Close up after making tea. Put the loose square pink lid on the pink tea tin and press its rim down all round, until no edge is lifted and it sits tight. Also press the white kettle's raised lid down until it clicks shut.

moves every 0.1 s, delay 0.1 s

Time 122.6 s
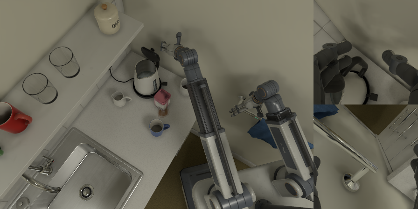C567 R612763352500600500402500478126t500425646i512574647m488574647e622712331 L511727429480565573598519510040t500531645i512474646m488474647e532695362

L483498508503502485500t500495500i500505500m500505500
L487500504504500488500t500495500i500505500m500505500
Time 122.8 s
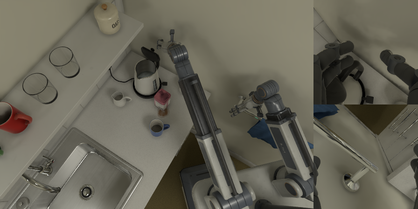C567 R612763352500600500402500478126t500425646i512574647m488574647e622712331 L508727431488566575599508509034t500528645i512477646m488476647e524695363

L491500502503500491500t500495500i500505500m500505500
Lt500496500i500505500m500505500
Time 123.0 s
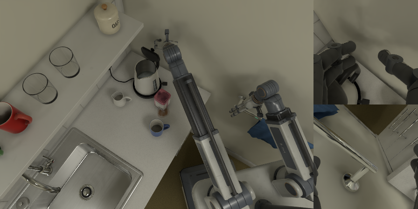C567 R612763352500600500402500478126t500425646i512574647m488574647e622712331 L506727432492565576600501509028t500525645i512480646m488479647e520695363

Lt500495500i500505500m500505500
Lt500496500i500505500m500505500
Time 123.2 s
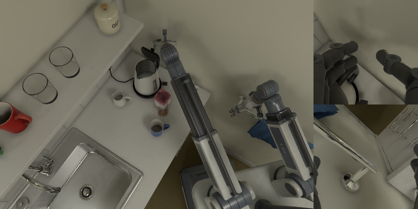C567 R612763352500600500402500478126t500425646i512574647m488574647e622712331 L505727432493564576600500509023t500522645i512483647m488482647e519695363

Lt500496500i500505500m500505500
Lt500496500i500505500m500505500
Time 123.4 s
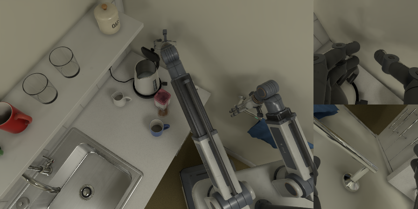C567 R612763352500600500402500478126t500425646i512574647m488574647e622712331 L505727432493564576600500509017t500520645i512485647m488485647e519695363

Lt500496500i500505500m500505500
Lt500496500i500505500m500505500
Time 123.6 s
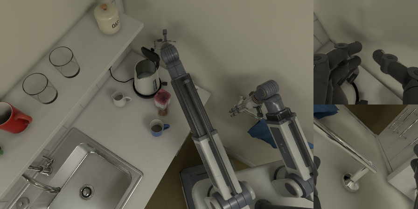C567 R612763352500600500402500478126t500425646i512574647m488574647e622712331 L505727432493564576600500509012t500517645i512488647m488487647e519695363

Lt500496500i500505500m500506500
Lt500496500i500505500m500506500
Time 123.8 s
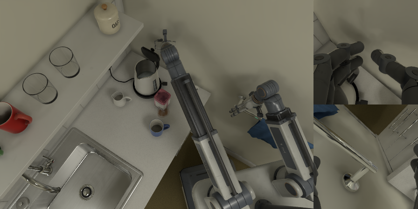C567 R612763352500600500402500478126t500425646i512574647m488574647e622712331 L505727432493564576600500509007t500515645i512491647m488490647e519695363

Lt500496500i500505500m500506500
Lt500496500
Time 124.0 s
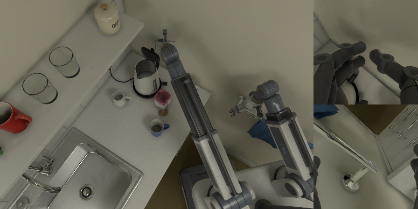C567 R612763352500600500402500478126t500425646i512574647m488574647e622712331 L505727432493564576600500509002t500513645i512494647m488494647e519695363

L498499496t500496500
L495499490t500496500
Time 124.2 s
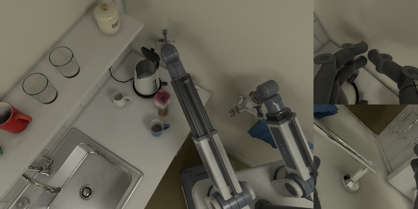C567 R612763352500600500402500478126t500425646i512574647m488574647e622712331 L505727432493564576600500509000t500510645i512495647m488496647e519696363

L491499483t500496500
L489498479t500498499i500502499m500502499
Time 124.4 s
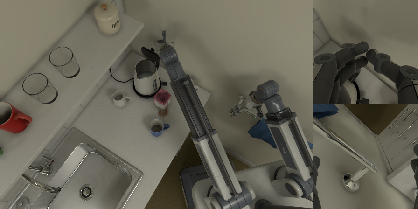C567 R612763352500600500402500478126t500425646i512574647m488574647e622712331 L503727429493564576600500509000t500508645i512496647m488496647e518696360

L488499478t500490495i500509496m500509496
L488501477t500480488i500517491m500517491
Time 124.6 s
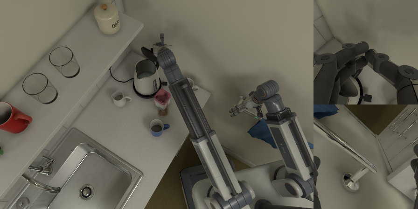C567 R612763352500600500402500478126t500425646i512574647m488574647e622712331 L501727424493564576600500509000t500507645i512497646m488497646e516696356

L486504474t500478487i500518490m500518490
L484508471t500485492i500512494m500512494
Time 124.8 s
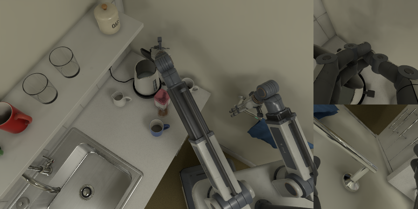C567 R612763352500600500402500478126t500425646i512574647m488574647e622712331 L498728419493564576600500509000t500504643i512500645m488500645e514697352

L483513470t500493497i500506497m500506497
L482518469t500500499i500501500m500500499
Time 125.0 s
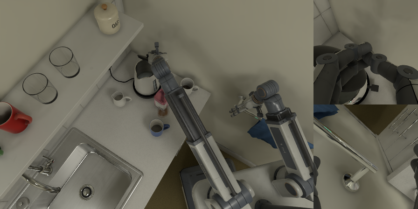C567 R612763352500600500402500478126t500425646i512574647m488574647e622712331 L494731413493564576600500509000t500504643i512499645m488500645e511699346

L483521471t500503501i500498501m500498501
L485525474m500498500
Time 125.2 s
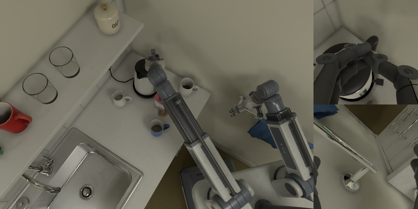C567 R612763352500600500402500478126t500425646i512574647m488574647e622712331 L490735407493564576600500509000t500506644i512498646m488498646e508703341

L489525480t500501500m500499500
L494521488
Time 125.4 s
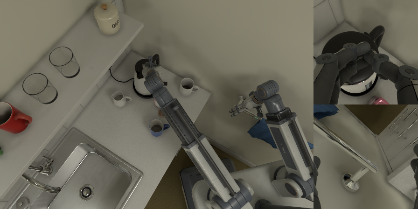C567 R612763352500600500402500478126t500425646i512574647m488574647e622712331 L488741403493564576600500509000t500506644i512498646m488497646e506708337

L498517495
L500513498
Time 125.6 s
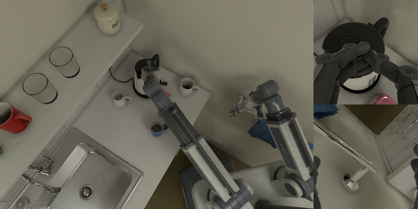C567 R612763352500600500402500478126t500425646i512574647m488574647e622712331 L487745402493564576600500509000t500507644i512498646m488497646e506712336

L500511499
L501510499
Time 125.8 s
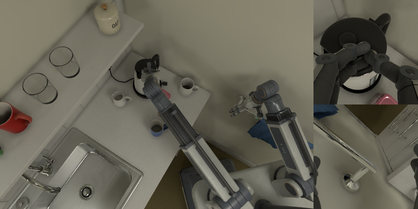C567 R612763352500600500402500478126t500425646i512574647m488574647e622712331 L487747402493564577600500509000t500507644i512498646m488498645e506713335

L501511499m500500501
Lm500500501
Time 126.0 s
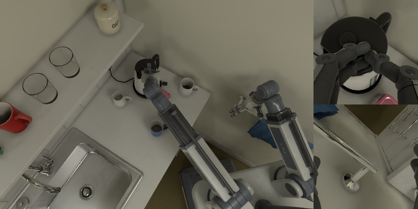C567 R612763352500600500402500478126t500425646i512574647m488574647e622712331 L487747402493563577600500509000t500507644i512498646m488498645e506714335

L501509500
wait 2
L501501500t500503501i500497500m500495502
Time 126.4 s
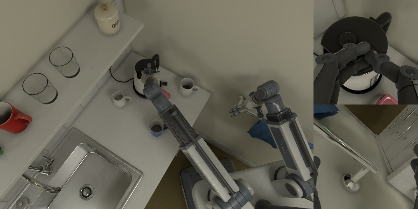C567 R612763352500600500402500478126t500425646i512574647m488574647e622712331 L487748401493563577600501509000t500507644i512498646m488499644e506714335

L501493499t500517503i500482502m500480504
L501480495t500529503i500466502m500464503
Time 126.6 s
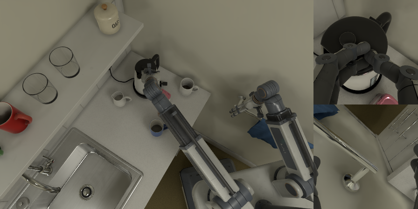C567 R612763352500600500402500478126t500425646i512574647m488574647e622712331 L487747401493564576600500509000t500508644i512497646m488498645e506713335

L502469486t500532501i500463500m500462501
L504472469t500524499
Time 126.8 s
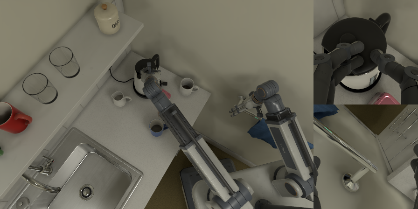C567 R612763352500600500402500478126t500425646i512574647m488574647e622712331 L487743400493564576600500509032t500526647i512477648m488476648e506708333

L506481455
L506488452t500505499
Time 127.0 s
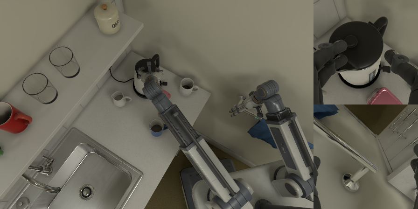C567 R612763352500600500402500478126t500425646i512574647m488574647e622712331 L488738393493564576600500509064t500541646i512460647m488460647e507706325

L505491457
L504494467
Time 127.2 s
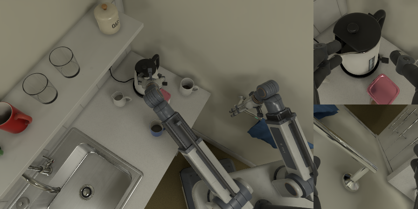C567 R612763352500600500402500478126t500425646i512574647m488574647e622712331 L489736383493564576600500509069t500544645i512457646m488457647e509705317

L503495478
L501497488
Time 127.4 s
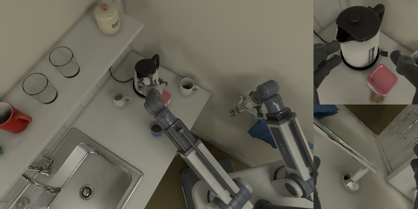C567 R612763352500600500402500478126t500425646i512574647m488574647e622712331 L489735377493564576600500509070t500544645i512457646m488457647e510704313

hold
hold
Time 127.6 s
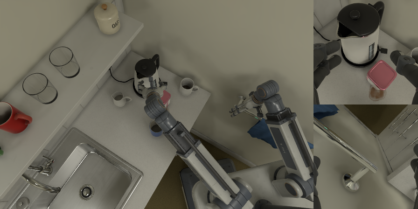C567 R612763352500600500402500478126t500425646i512574647m488574647e622712331 L489734375493564576600500509070t500544645i512457646m488457647e510704312

hold
hold
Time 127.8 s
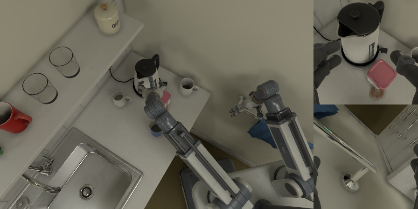C567 R612763352500600500402500478126t500425646i512574647m488574647e622712331 L489734375493564576600500509070t500544645i512457646m488457647e510704312

hold
hold
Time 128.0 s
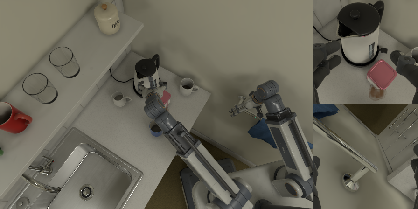C567 R612763352500600500402500478126t500425646i512574647m488574647e622712331 L489734375493564576600500509070t500544645i512457646m488457647e510704312

hold
hold
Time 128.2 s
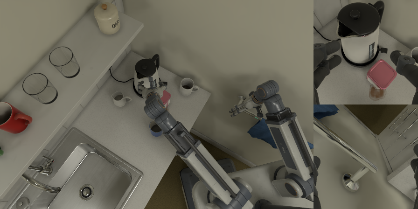C567 R612763352500600500402500478126t500425646i512574647m488574647e622712331 L489734375493564576600500509070t500544645i512457646m488457647e510704312

hold
hold
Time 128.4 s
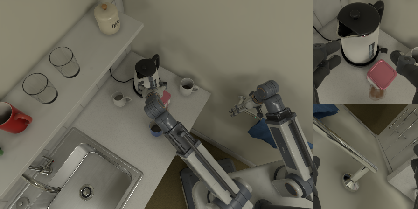C567 R612763352500600500402500478126t500425646i512574647m488574647e622712331 L489734375493564576600500509070t500544645i512457646m488457647e510704312

done
